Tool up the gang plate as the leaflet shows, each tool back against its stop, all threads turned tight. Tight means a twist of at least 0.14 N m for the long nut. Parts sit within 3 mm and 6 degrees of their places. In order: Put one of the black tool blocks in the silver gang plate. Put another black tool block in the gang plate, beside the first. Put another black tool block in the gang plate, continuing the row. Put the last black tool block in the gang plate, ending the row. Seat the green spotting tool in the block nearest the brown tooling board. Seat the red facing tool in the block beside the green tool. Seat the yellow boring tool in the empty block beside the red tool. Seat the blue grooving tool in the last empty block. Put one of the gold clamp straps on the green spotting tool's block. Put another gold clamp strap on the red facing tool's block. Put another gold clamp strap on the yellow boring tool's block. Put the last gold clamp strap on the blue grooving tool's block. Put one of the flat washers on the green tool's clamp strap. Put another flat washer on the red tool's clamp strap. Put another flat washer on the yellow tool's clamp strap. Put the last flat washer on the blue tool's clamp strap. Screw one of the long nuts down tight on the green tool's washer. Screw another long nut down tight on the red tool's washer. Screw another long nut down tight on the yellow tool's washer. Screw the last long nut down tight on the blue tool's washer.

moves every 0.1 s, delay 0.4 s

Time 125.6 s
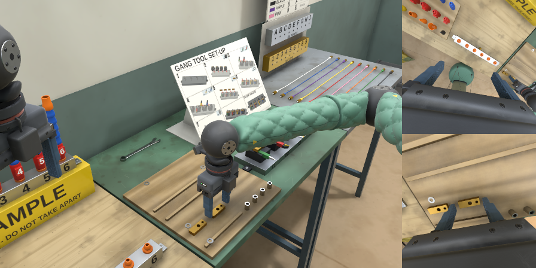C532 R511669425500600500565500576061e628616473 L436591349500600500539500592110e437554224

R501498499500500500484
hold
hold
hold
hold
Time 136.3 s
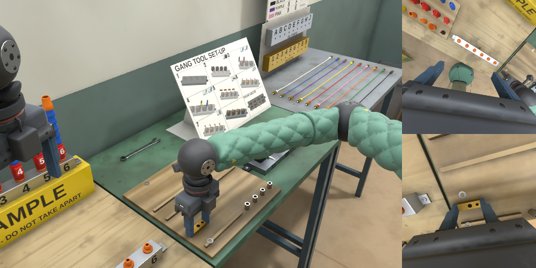C532 R498671410500600500565500576049e608627471 L436591349500600500539500592110e437554224

R522465528
R530476539
R535490545
R536497548
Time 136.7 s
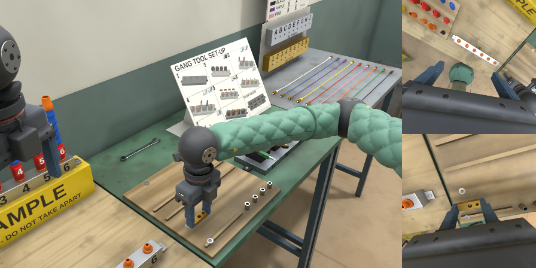C532 R499661412500600500565500576049e608624472 L436591349500600500539500592110e437554224

R536498549
R535498547
R536498547
R536498548
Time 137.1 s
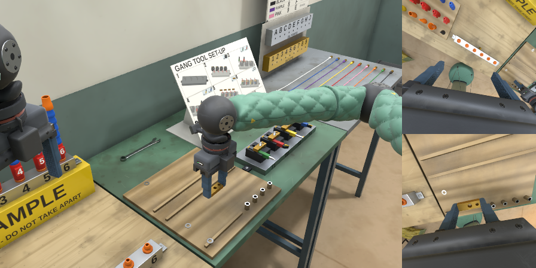C532 R511652427500600500565500576049e627613473 L436591349500600500539500592110e437554224

R537498550
R537498548
R537498548
R536498548
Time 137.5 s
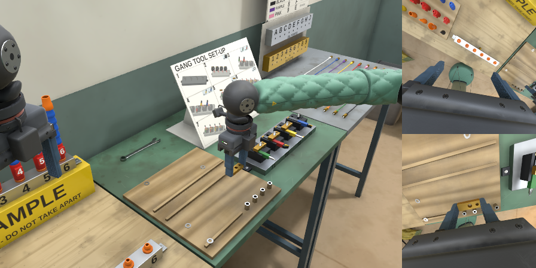C532 R526652448500600500565500576049e650599471 L436591349500600500539500592110e437554224

R536497548e522484489
R537498548e518487490
R536498548e516488491
R536498548e511490493
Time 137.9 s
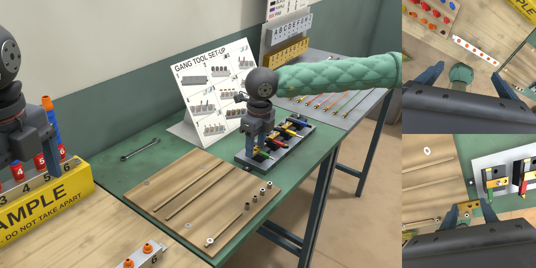C532 R542652470500600500565500576049e668585465 L436591349500600500539500592110e437554224

R537498548e509493494
R536497548e506495496
R537497549e504496497
R536498548e502501499
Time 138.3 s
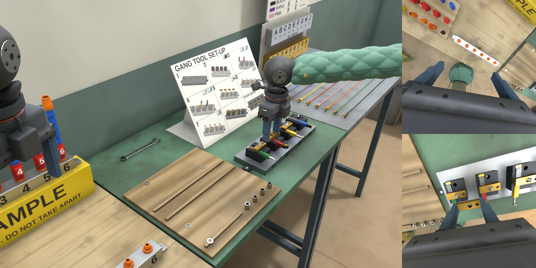C532 R557652491500600500565500576049e678576459 L436591349500600500539500592110e437554224

R536499547e499503501
R531498542
R526499534
R518499522
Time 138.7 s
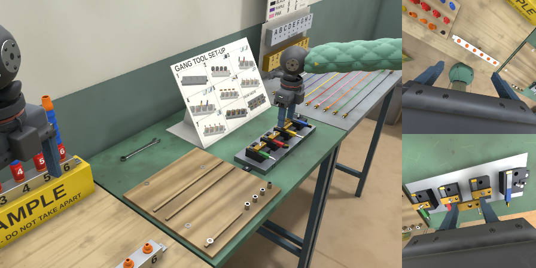C532 R572652512500600500565501576049e684571455 L436591349500600500539500592110e437554224

R510499511
hold
hold
hold
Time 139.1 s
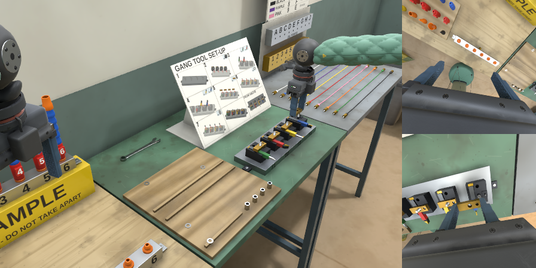C532 R586652530500600500565501576049e685570454 L436591349500600500539500592110e437554223

hold
R501501499
R501504500
R501504499
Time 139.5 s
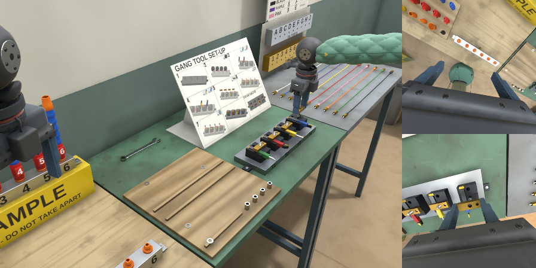C532 R588653533500600500565500576049e685570454 L436591349500600500539500592110e437555223

R501503499
R501502499
R500503499
R500504498
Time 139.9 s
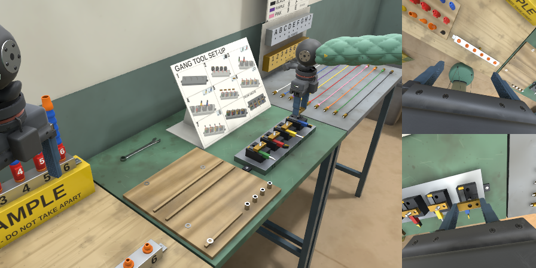C532 R588654534500600500565500576049e685571454 L436591349500600500539500592110e437555223

R501505498
R501505499
R501504499
R500504498
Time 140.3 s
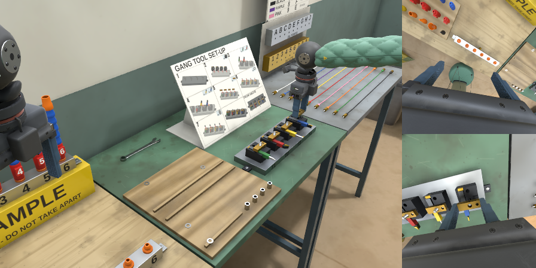C532 R588657534500600500565500576049e684571455 L436591349500600500539500592110e437554223

R500503498
hold
R501499499
hold
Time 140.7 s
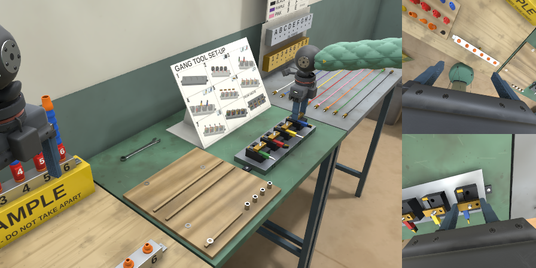C532 R588659534500600500565500576049e684571455 L436591349500600500539500592110e437555223

hold
R501500499500500500510
R501500499500500500509
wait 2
R500497498
hold
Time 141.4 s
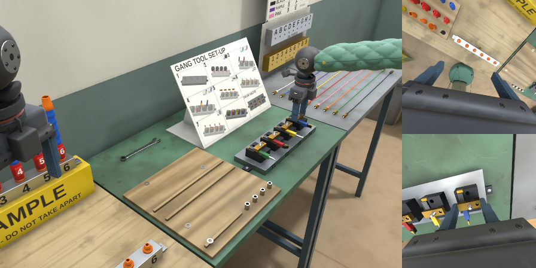C532 R588660534500600500565500576049e683571455 L436591349500600500539500592110e437554224

hold
hold
hold
hold
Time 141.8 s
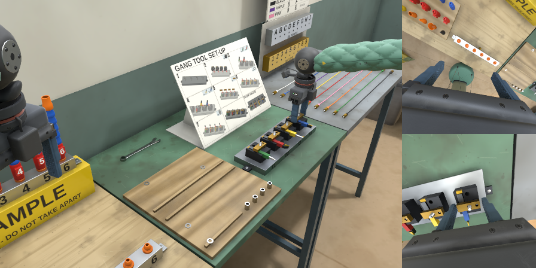C532 R588661534500600500565500576058e683571455 L436591350500600500539500592110e437555224

hold
R501494499
R501488499
R500481498
R499477497
R493482493500502500500
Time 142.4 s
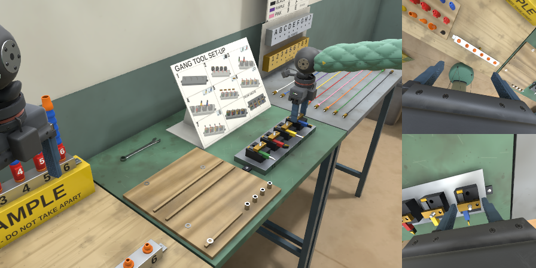C532 R588661534500600500565500576058e683571455 L436591349500600500539500592110e437554223

R484491488500503500470
R471497479500505500500e486516511
R460498472500507500500e483520513
R453498466500508500500e479523515
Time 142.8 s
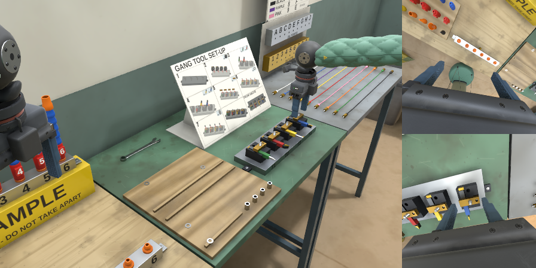C532 R588654533500600500565500576058e684570454 L436591349500600500539500592110e437554223

R452498464500508500500
R450498463500508500500
R451498464500509500500
R450498465500509501500
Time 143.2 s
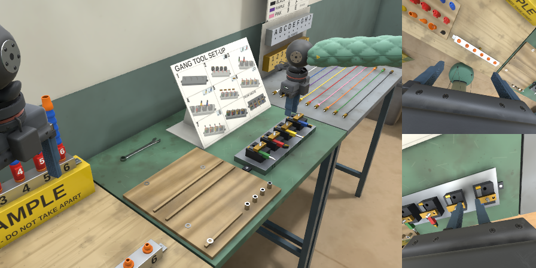C532 R576652526500600500571500571028e681574457 L436591349500600500539500592110e437554223

R451498465500508501500
R451498464500508500500
R452499465500508500500
R451499465500508500500
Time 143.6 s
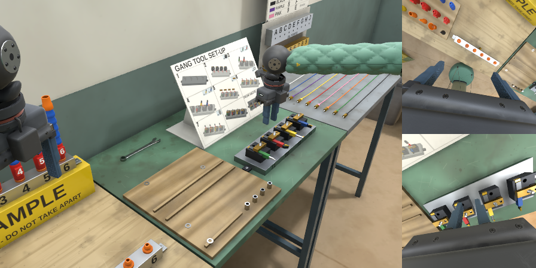C532 R555652511500600500579500561028e672582463 L436591349500600500539500592110e437554223

R451500464500509500500
R451506464500509500500
R452514465500508500500
R456523468500507500500
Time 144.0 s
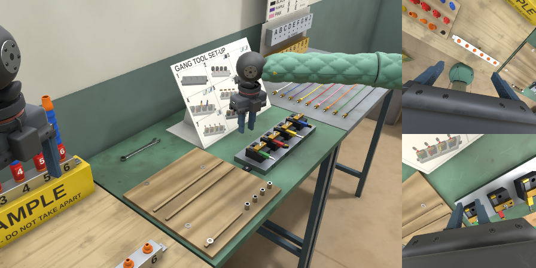C532 R534652496500600500586500551028e658593468 L436591349500600500539500592110e437554224

R464526473500506501500e459527502
R477520482500504501500e471517501
R489510491
R497503496500501500500
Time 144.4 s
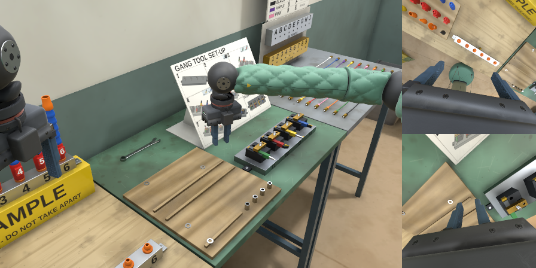C532 R513656482500600500592500540028e639606473 L436591349500600500539500592110e437554224

R500499497
hold
hold
R500504499
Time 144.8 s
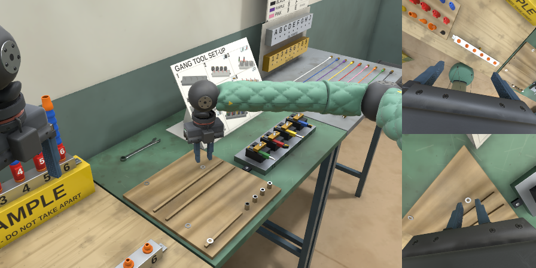C532 R502665474500600500594500534028e629613473 L436591349500600500539500592110e437554224

R500510499
R501513499
R501512499
R501507499
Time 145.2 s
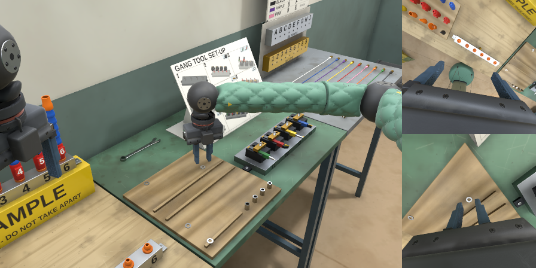C532 R501665474500600500594500533028e628613473 L436591349500600500539500592110e437554223

R501503499
hold
hold
hold
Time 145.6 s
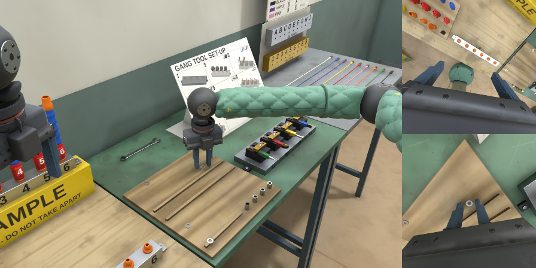C532 R501671474500600500594500534028e628615473 L436591349500600500539500592110e437554224

R500499499500500500483
hold
hold
hold
hold
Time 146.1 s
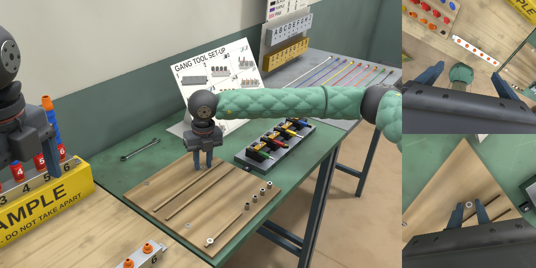C532 R501671474500600500594500534028e628615473 L436591349500600500539500592110e437554224

hold
hold
R502500499
hold
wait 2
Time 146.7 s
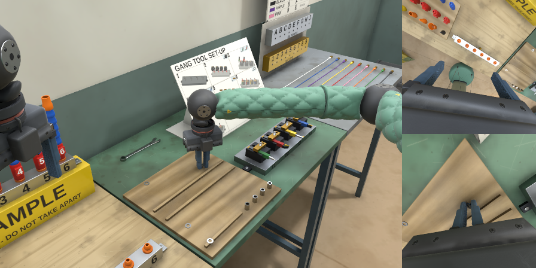C532 R501671474500600500594500534011e628615473 L436591349500600500539500592110e437554224

hold
R501499499501500500517
hold
R500500499500500500500
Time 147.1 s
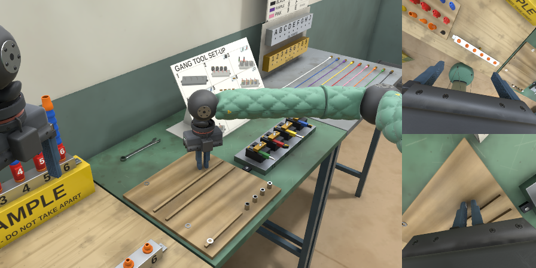C532 R501671474500600500594500534011e628615473 L436591349500600500539500592110e437554224

hold
R500498498
R501496498
R501490498
